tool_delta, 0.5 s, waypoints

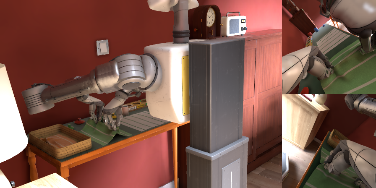R -155 544 1526, -1 100 -1, -79 -1 -62, 0, tips 17 38 134, 24 50 134, 8 51 135, -12 51 132. L -247 543 1646, 1 100 1, -76 1 -64, 0, tips 17 -42 133, 26 -52 135, 8 -50 135, -12 -51 131. Base. Camera 596, -1 24 97, 100 4 0

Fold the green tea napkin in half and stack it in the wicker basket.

R500497453502499498500t504534484i495481491m497489494r500500500 L499502454499500496500t504467484i493521489m497510495r500500500 B500500500
